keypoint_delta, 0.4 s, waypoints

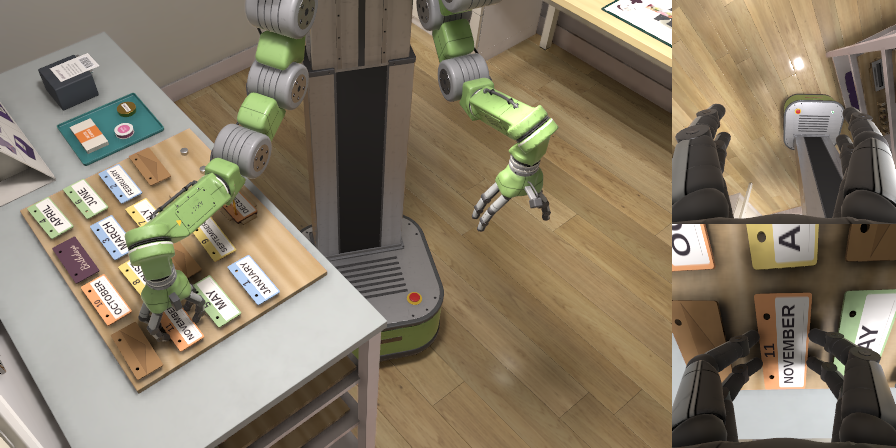R -356 1250 809, 0 100 0, 79 0 61, 54, tips 18 -35 147, 18 35 147, -18 35 147, -18 -35 147. L 363 1187 1034, 0 100 0, -98 0 -20, 126, tips 18 74 147, 18 -74 147, -18 -74 147, -18 74 147. Base. Camera 1285, -1 76 65, 100 2 0

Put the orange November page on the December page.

R500480502512500509488500490t500501500i500498500m500498500r500502500 L500500500500500500500500500 B500500500
